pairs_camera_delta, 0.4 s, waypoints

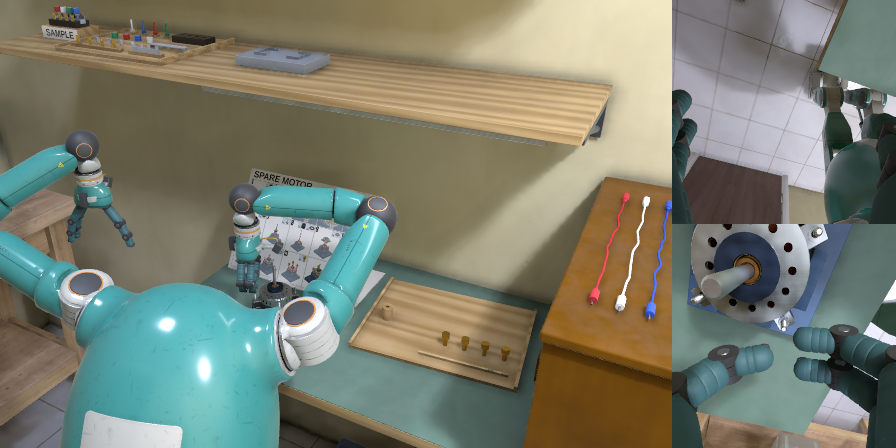R -203 151 1514, 1 89 46, -13 46 -88, 12, tips 0 -16 129, 12 14 131, -12 14 130. L -563 34 1497, 0 89 46, 98 10 -20, 126, tips 0 75 145, 12 -74 147, -12 -74 147. Camera 1815, 0 -89 -46

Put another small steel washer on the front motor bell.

R: position x=+58 y=-59 z=-25 rotation rx=-0.3 ry=-6.2 rz=-3.6 grip=+2 thumb thumb_x=+0 thumb_y=-1 thumb_z=+0 index index_x=+0 index_y=+1 index_z=-1 middle middle_x=+0 middle_y=+2 middle_z=+0 | L: position x=+0 y=+0 z=+0
